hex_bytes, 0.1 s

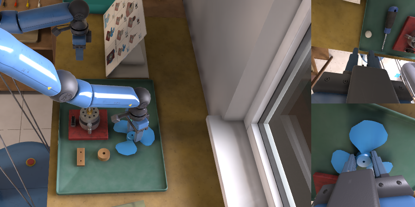R 93 1366 956, 0 100 0, 54 0 -84, 41. L -149 1222 1222, 0 100 0, 10 0 -99, 26. Base. Camera 1399, 10 77 63, 99 -13 0

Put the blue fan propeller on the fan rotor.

8008007D7800800800A80800800800800800800B9F800800800
